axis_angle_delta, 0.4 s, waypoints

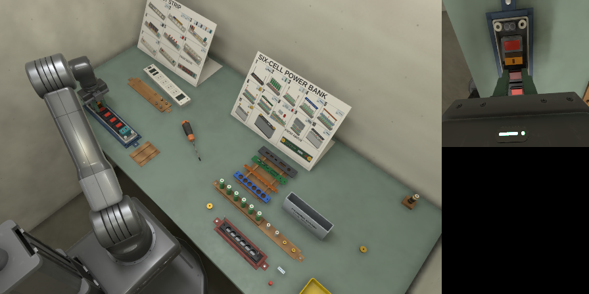R 322 560 869, 0 -1 -100, 100 0 0, 23. Base. Camera 31 -435 1944, 39 38 -84, 70 -72 1

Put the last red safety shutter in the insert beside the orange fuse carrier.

position: 0.0 0.0 0.3; rotation: -0.28 -0.22 -0.93 0.1; gripper: 3.8
base: 0.0 0.0 0.0
